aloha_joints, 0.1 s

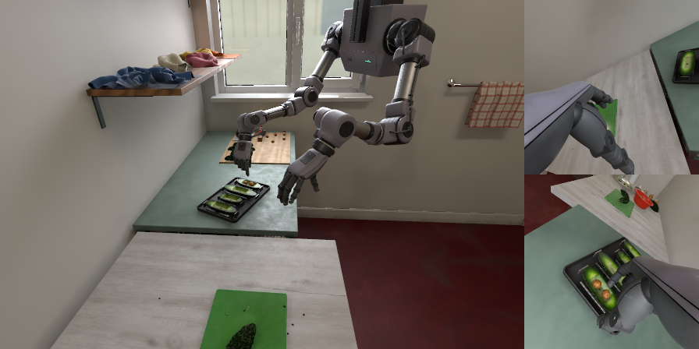R joints 35 -15 49 9 -67 -51, 591 -69 84, -10 -14 -98, 56 81 -17, 33, tips 15 13 125, 23 79 125, 5 44 74, -11 40 66, -27 38 59. L joints 23 24 88 24 -74 -1, 592 425 239, 0 0 -100, -100 0 0, 96, tips 15 12 123, 26 -105 124, 5 -106 125, -16 -106 122, -40 -102 103. Torso joints 585. Base. Camera 940 1029 674, -32 -82 -47, -93 37 -3
[0.400, 0.412, 1.538, 0.416, -1.295, -0.014, 1.00, 0.015, 0.012, 0.123, 0.026, -0.105, 0.124, 0.005, -0.106, 0.125, -0.016, -0.106, 0.122, -0.040, -0.102, 0.103, 0.614, -0.259, 0.850, 0.151, -1.164, -0.894, 0.34, 0.015, 0.013, 0.125, 0.023, 0.079, 0.125, 0.005, 0.044, 0.074, -0.011, 0.040, 0.066, -0.027, 0.038, 0.059, 0.585, 0.000, 0.000, 0.000]

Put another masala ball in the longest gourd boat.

[0.398, 0.412, 1.541, 0.415, -1.295, -0.013, 1.00, 0.015, 0.012, 0.123, 0.026, -0.105, 0.124, 0.005, -0.106, 0.125, -0.016, -0.106, 0.122, -0.040, -0.102, 0.103, 0.559, -0.242, 0.961, 0.159, -1.225, -0.901, 0.28, 0.015, 0.018, 0.125, 0.023, 0.075, 0.125, 0.005, 0.044, 0.074, -0.011, 0.040, 0.066, -0.027, 0.038, 0.059, 0.585, 0.000, 0.000, 0.000]
